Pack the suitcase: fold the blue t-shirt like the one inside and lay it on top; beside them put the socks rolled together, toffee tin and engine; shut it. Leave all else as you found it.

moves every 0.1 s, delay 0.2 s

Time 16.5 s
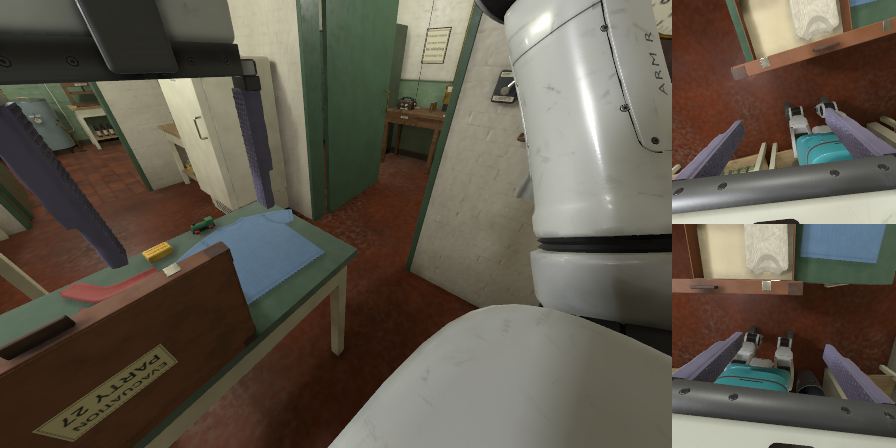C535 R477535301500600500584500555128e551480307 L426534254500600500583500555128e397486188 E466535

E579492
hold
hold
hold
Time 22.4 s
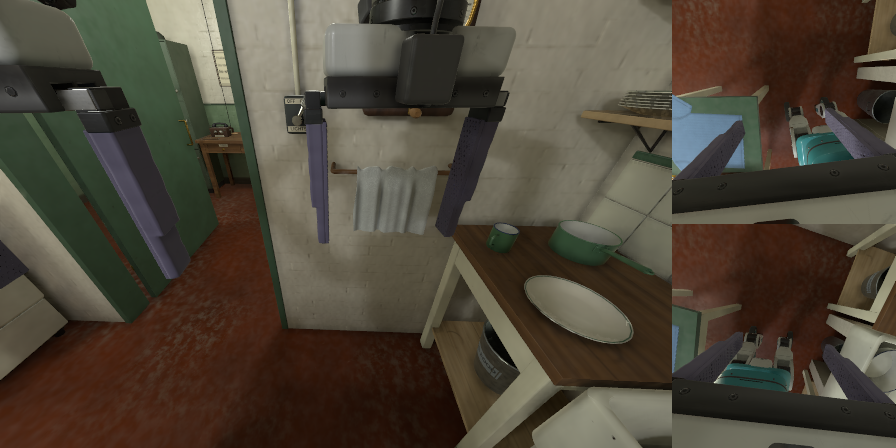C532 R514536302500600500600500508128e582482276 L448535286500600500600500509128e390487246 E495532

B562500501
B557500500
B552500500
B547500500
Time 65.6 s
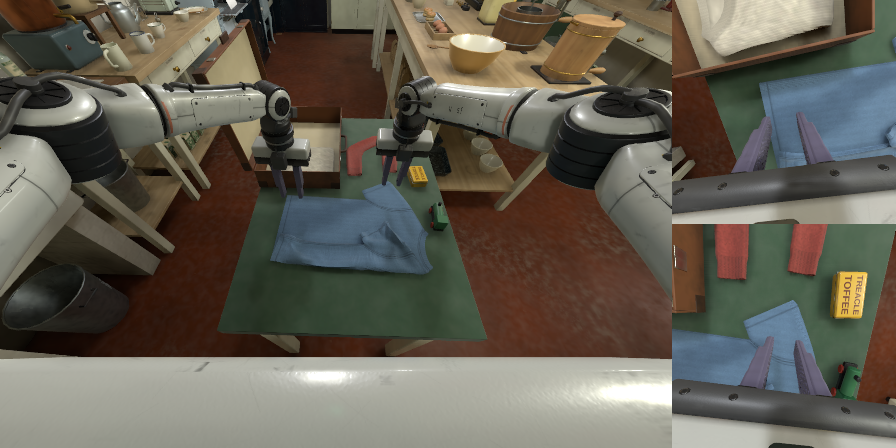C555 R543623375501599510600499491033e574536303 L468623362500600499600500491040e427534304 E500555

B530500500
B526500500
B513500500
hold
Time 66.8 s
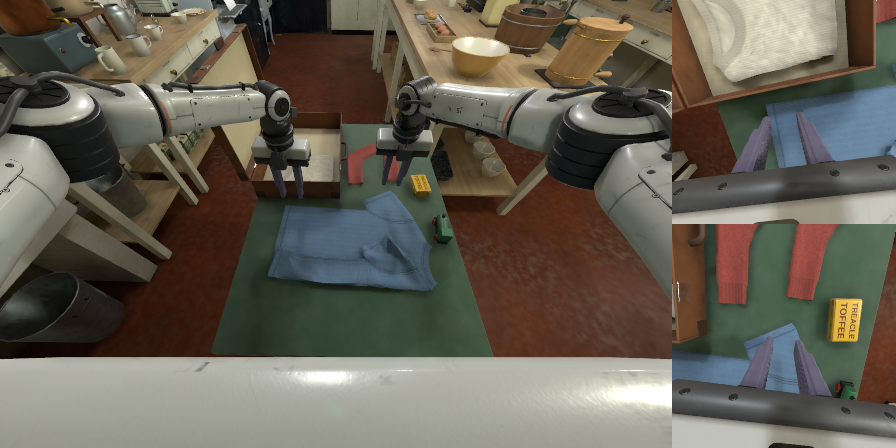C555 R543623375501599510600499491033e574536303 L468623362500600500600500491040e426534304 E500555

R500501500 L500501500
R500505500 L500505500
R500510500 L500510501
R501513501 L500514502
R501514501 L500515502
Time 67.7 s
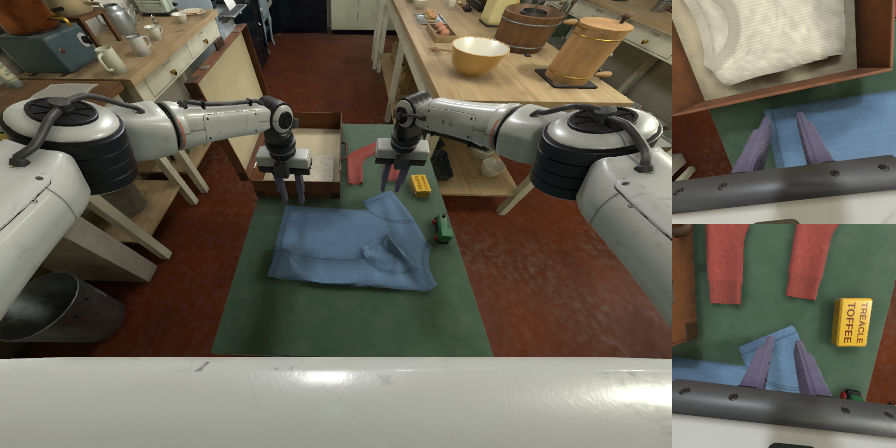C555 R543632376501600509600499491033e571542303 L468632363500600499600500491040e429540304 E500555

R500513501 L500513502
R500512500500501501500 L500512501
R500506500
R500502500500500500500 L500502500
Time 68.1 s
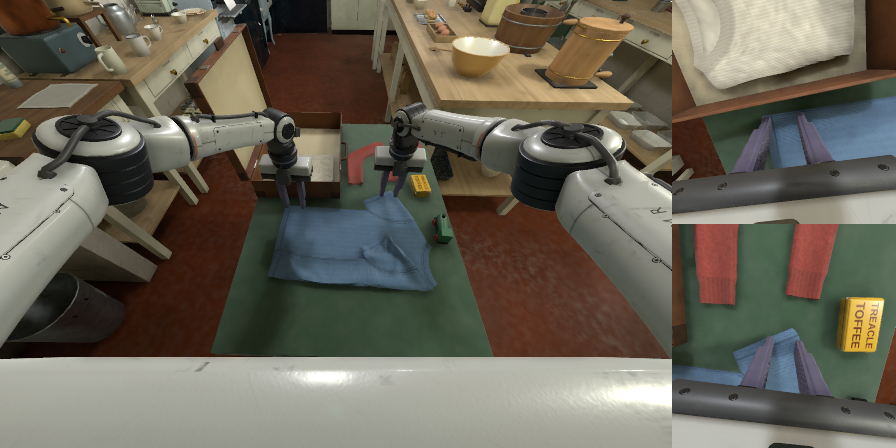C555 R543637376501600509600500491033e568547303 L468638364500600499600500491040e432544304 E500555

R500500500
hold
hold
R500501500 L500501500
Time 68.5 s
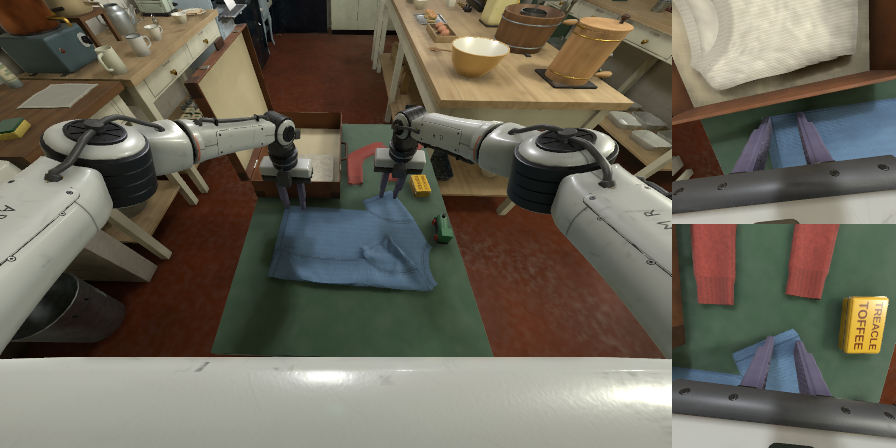C555 R543638376501600509600500491033e568547303 L468638364500600500600500491040e432545304 E500555

R500503500 L500502500
R500504500
R500503501 L500501500
R500503501 L500502500
R500504500
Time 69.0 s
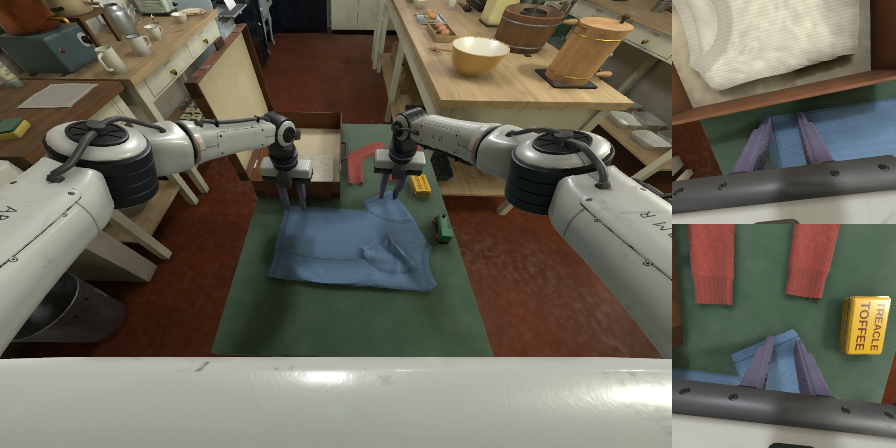C555 R543639376501600509600500491033e567548303 L468639364500600500600500491040e432545304 E500555

hold
L500502500
L500503500
hold
R500503500
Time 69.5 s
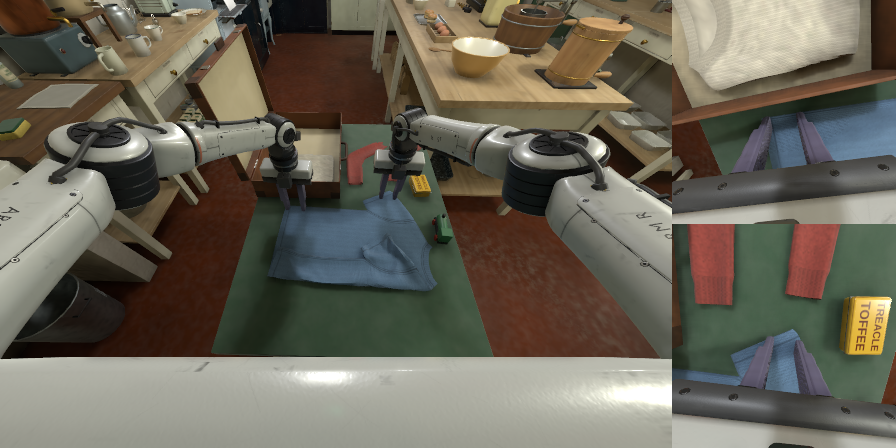C555 R543639376501600509600500491033e567548303 L468639364500600500600500491040e432545304 E500555

R500503500500500500495 L500503500500500500495
hold
R500504501 L500504500
hold
L500503500
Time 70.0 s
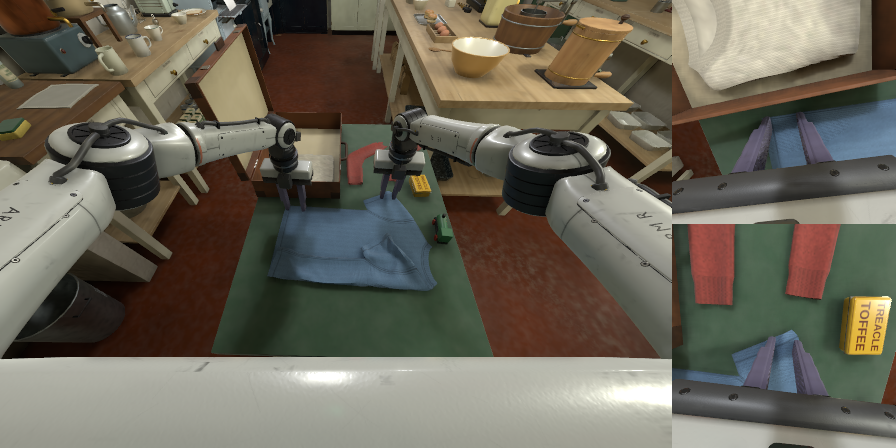C555 R543639376501600509600500491028e566548303 L468640364500600500600500491040e432546304 E500555

hold
R500504500500500500497 L500504500500500500495
R500503500500500500497 L501504500
R500504500500500500495 L502503500500500500495
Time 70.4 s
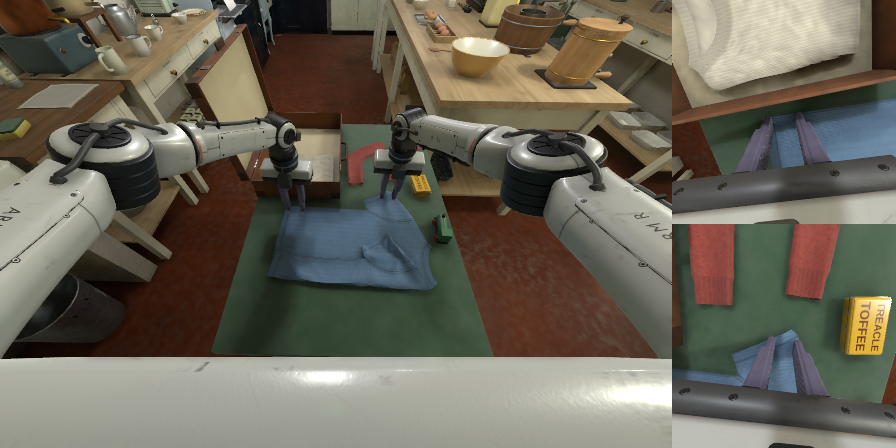C555 R543639376501600509600500491025e566548303 L468640364500600500600500491030e432546304 E500555

L503503500
R501504500500500500497 L503503500500500500496
L503504500
R501504500500500500495 L502504500500500499495
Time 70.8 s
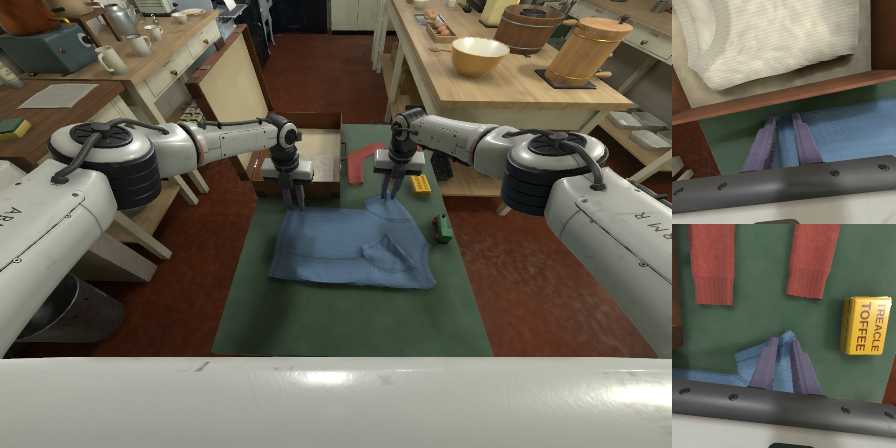C555 R543639376501600509600500491018e566548303 L469639364499600500600501491022e433546304 E500555

L503504500
R501504500500500500497 L503504500500500500495
L504504499
R501504500500500500497 L503504499499500499497
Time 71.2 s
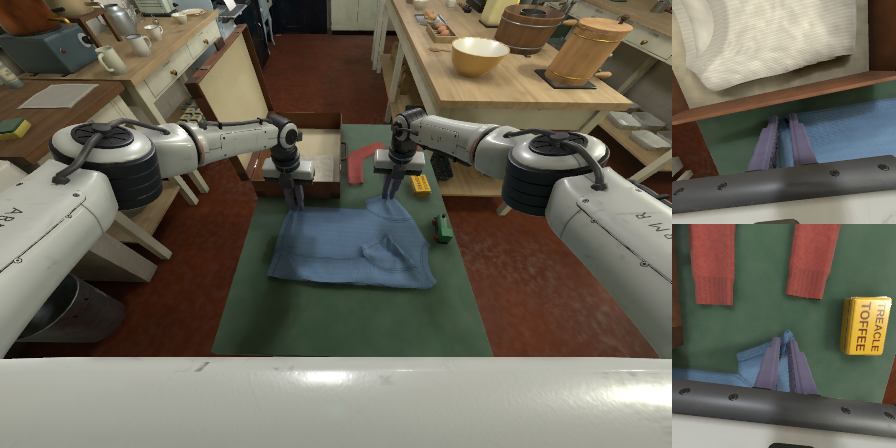C555 R543639376500600509600500491011e567548303 L470640364500600500600500491012e433546304 E500555

L503504500
R501505500499500499497 L503504500500500500497
L504504499
R501504500500500500500 L504504499
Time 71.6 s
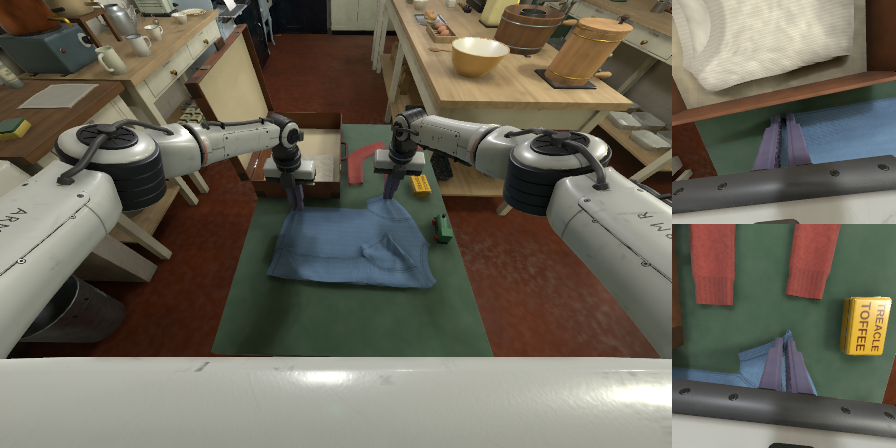C555 R543639376501600509600500491003e566548303 L470640364500600500600500491004e434546304 E500555

L504503499
L504504499
L504504499
L504503499
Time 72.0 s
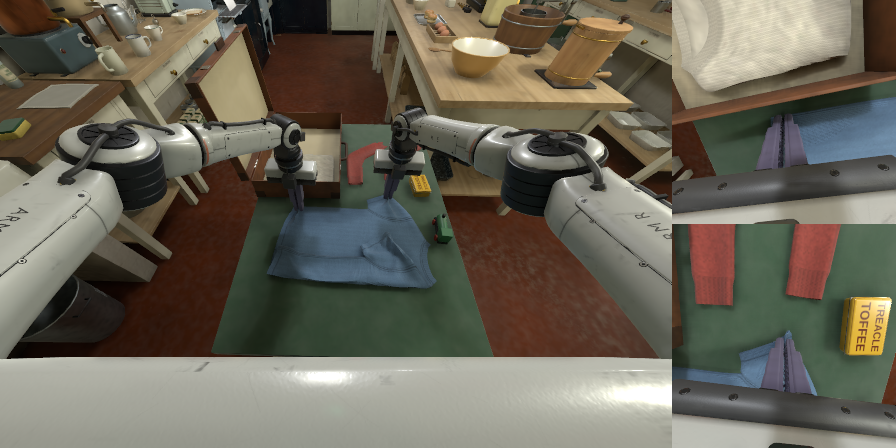C555 R543639376501600509600500491003e566548303 L471640364499600500600501491004e434546304 E500555

hold
L503504500
hold
hold
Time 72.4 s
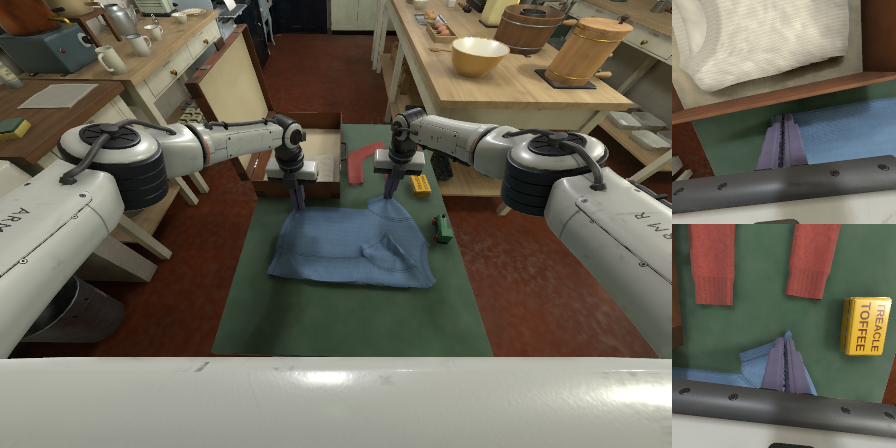C555 R543639376501600509600500491003e566548303 L472640364499600500600501491004e435546304 E500555

hold
R501497500501500500500 L502501500501500499500
R500491499503500499500 L501497499503500498500
R500486499504500499500 L500495499504500499500
R500484497504500500500 L499492499505500499500
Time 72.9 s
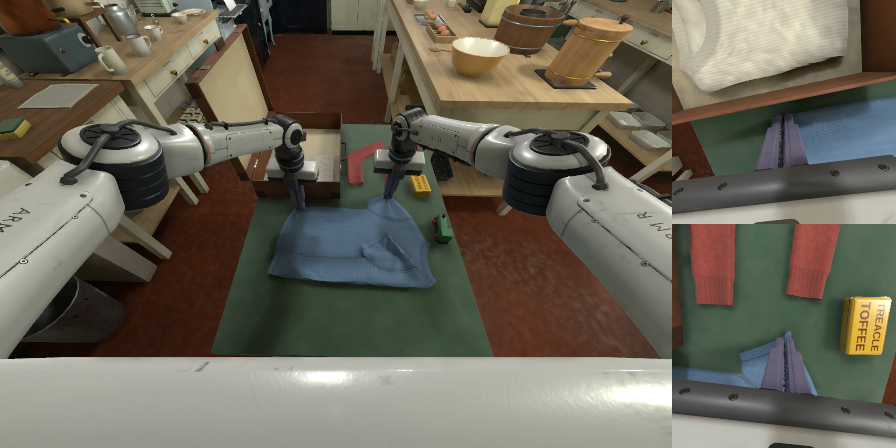C555 R544638376501599510600500491003e570546303 L472639363500600501600500491004e432545304 E500555

R501483496504500500500 L499492499505500499500
R500483495504500500500 L499491498505500499500
R499482492504500500500 L499491497505500500500
R499481490505500500500 L498491497506500500500
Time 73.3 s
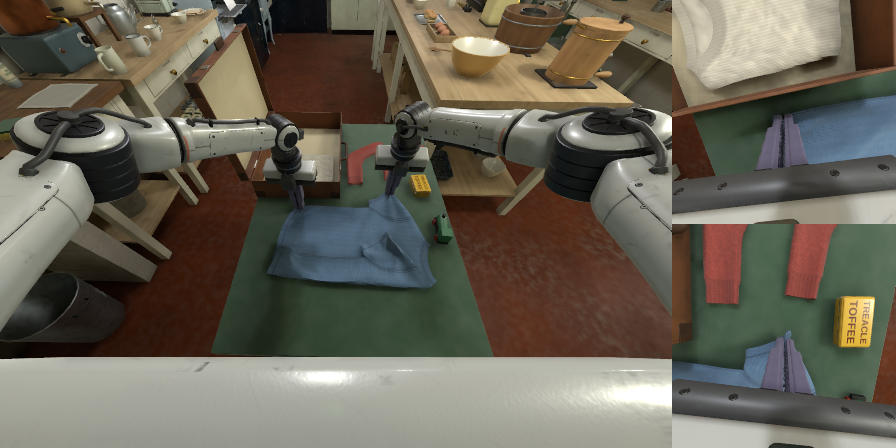C555 R543631374502599517600500491003e579538302 L472636363502600509600499491004e425540303 E500555

R499480488506500500500 L498490496506500499500
R499481485506500499500 L498490494507500499500
R498481481506500499500 L498491493507500499500
R498482478506500499500 L498491492507500499500
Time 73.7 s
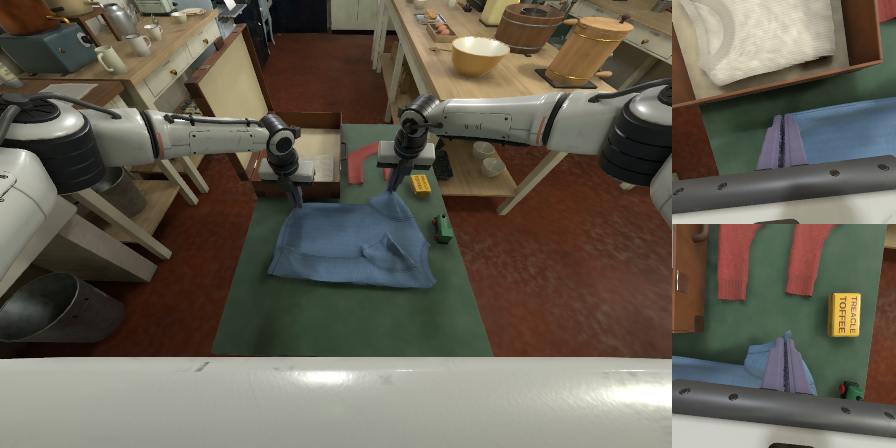C555 R543621369503596527600500491003e589529299 L471631361502598520600499491004e417535302 E500555

R498484476506500500500 L498491491508500499500e486486495
R498486473507500500500 L498492490509500499500e487487495
R497489471508500499500 L497494488509500500500e487489494
R497493469508500499500 L497496488508500500500
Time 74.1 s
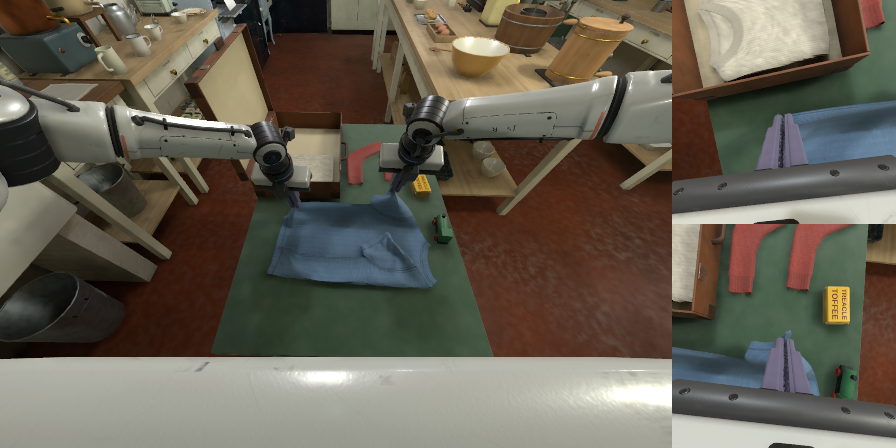C555 R542615360503593536600500491003e597522294 L470628357504595530600499491004e411530299 E500555

R497497469507500499500 L498498489508500499500
R497500469507500499500e506497496 L499499488509500499500
R497505470507500499500e503501499 L498502488509500500500
R498508472508501499500 L498503489509500499500
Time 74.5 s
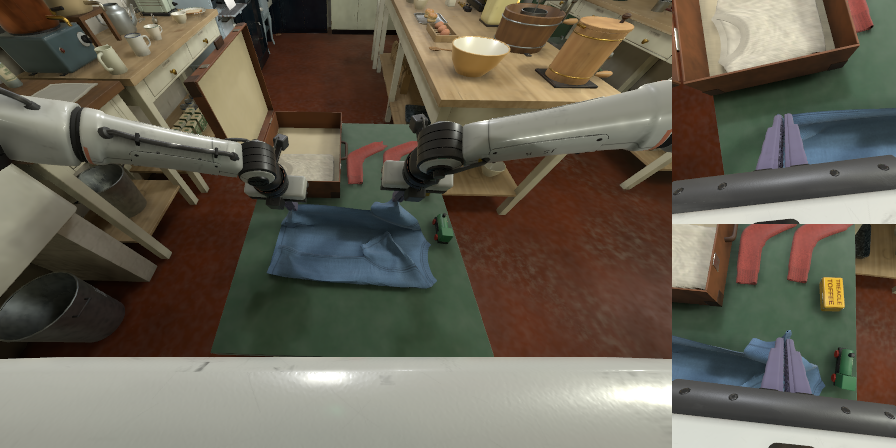C555 R541611346504588547600500491003e602519291 L469626352505590543600499490004e405528297 E500555

R499512475507501499500 L499505490508499499500
R498513478507500500500 L500505491508499499500
R498514481506500500500 L499506493508500500500
R498515484506500499500 L499506494508500500500
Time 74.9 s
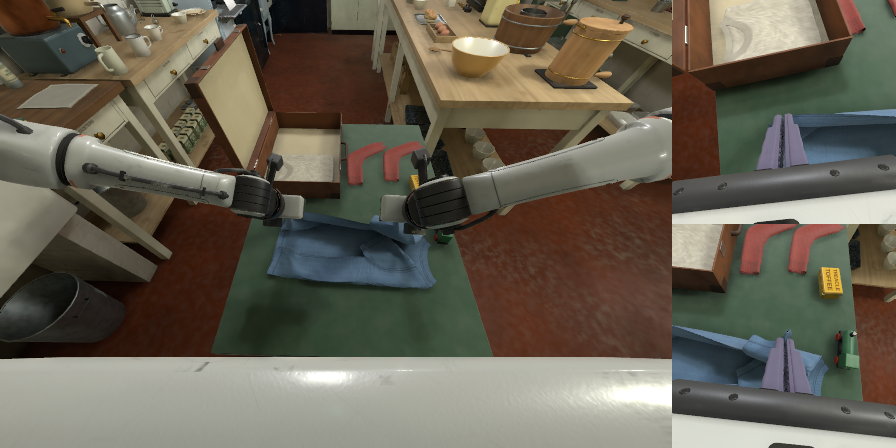C555 R540616333506581558600500491003e601525292 L469628347506583556600499491004e402533295 E500555

R499516487506500499500 L500506495507500499500
R499515489506500500500 L500507496506500499500
R499515491505500500500 L499507497505500500500
R499514494505500499500 L499506497505500500500e501508500
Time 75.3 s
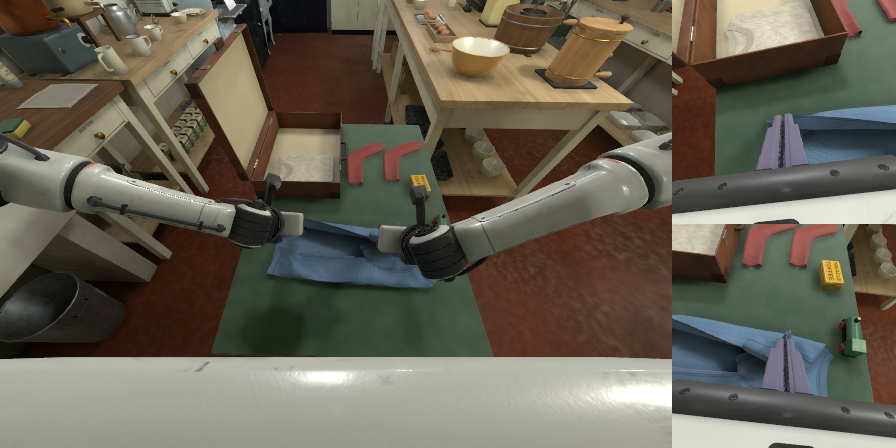C555 R539623327506575565600500491003e598533295 L469630344507576564600499491004e401539294 E500555

R500514496504500499500e490512505 L500506497505500499500
R499513496504500500500e486506507 L501505498505500499500
R499513496503500500500e474494512 L500505499504500500500
R500511498503500499500e465486515 L500505500504500500500e497514496
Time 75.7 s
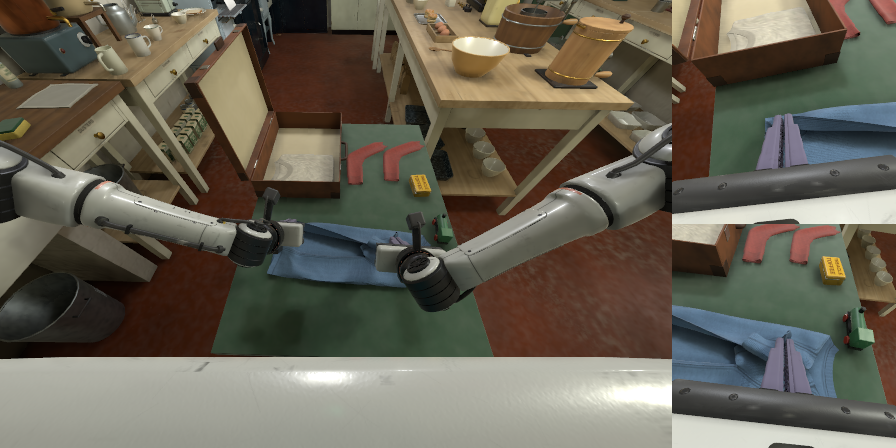C555 R539628325507571570600500491003e593539297 L468632343507572569600499491004e401543294 E500555

R501506501e476489509
Re493494503
L500499500
hold
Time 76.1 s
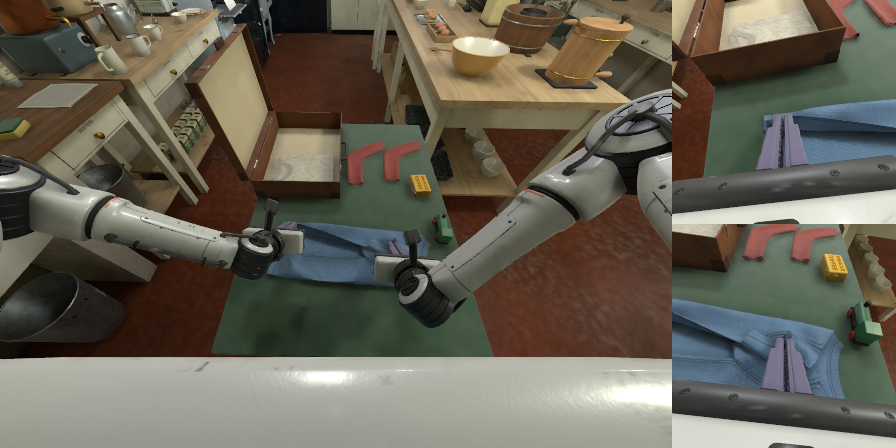C555 R539632325507569572600499491003e584535301 L469634343507568573600499491004e401547293 E500555

hold
hold
hold
R500497502501500501525 L497500501500500500520
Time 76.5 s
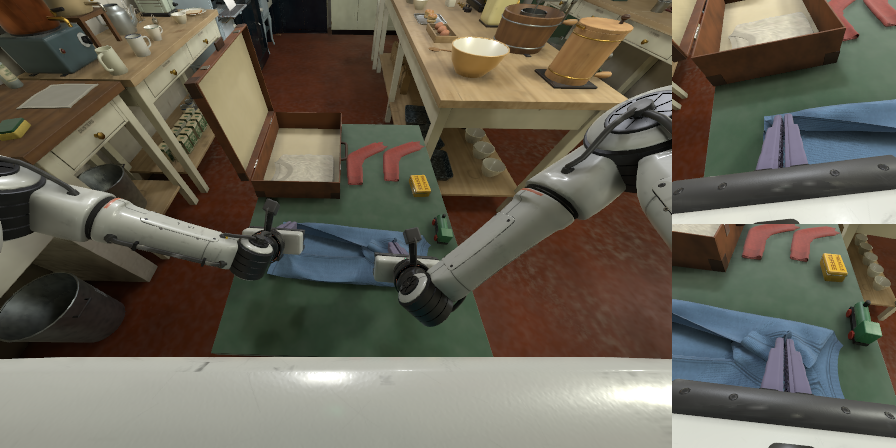C555 R539632325507569572600499491003e583535301 L468634343507568573600499491004e401547293 E500555

R501495504501500501532 L494500501500500501531
R501495504499500500500 L494499501499500501500
R500495503496500500500e511493497 L496497501497500501500
R500493503494500500500e515492494 L498495501495500501500
